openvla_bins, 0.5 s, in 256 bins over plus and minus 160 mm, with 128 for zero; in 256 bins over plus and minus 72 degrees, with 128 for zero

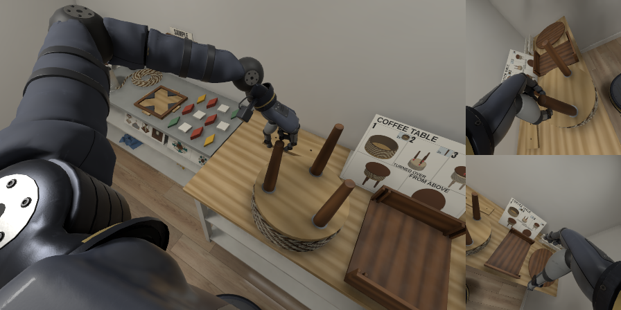R 478 76 183, 0 62 78, 60 -62 50, 96, tips 15 -12 123, 21 106 124, 4 106 125, -13 107 122, -28 104 102. L 128 -26 621, -1 62 79, -96 -21 16, 19, tips 15 -23 125, 15 -70 125, 7 -44 73, -10 -41 64, -21 -40 58. Base. Head 37 52. Camera 1641, 0 -62 -78

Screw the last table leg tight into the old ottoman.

128 128 128 128 128 128 255 128 128 128 128 128 128 128 128 128 128 128 128 128 128 128 128 129 127 128 96 88 48 128 128 128 128 128 128 128 128 128 128 128 128 129 129 129 128 128 128 128 128
